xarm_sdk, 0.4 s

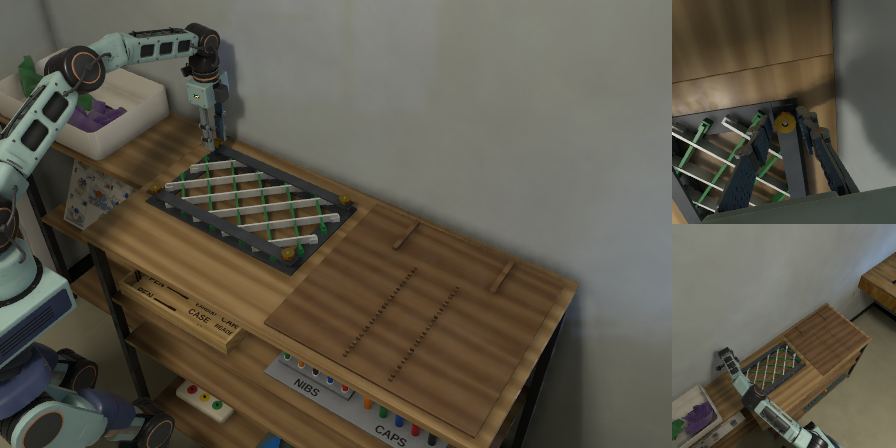R 706 74 60, 0 0 -100, 100 10 0, 38. Base. Camera -382 -1044 1147, 61 41 -67, 56 -83 0
arm.set_servo_cartesian([706.3, 74.3, 59.5, -179.8, 0.1, 95.7])
arm.set_gripper_position(235)
base.move(0.0, 0.0, 0.0)

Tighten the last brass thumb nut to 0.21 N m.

arm.set_servo_cartesian([706.5, 73.8, 59.6, -180.0, 0.0, 144.8])
base.move(0.0, -0.1, 0.0)
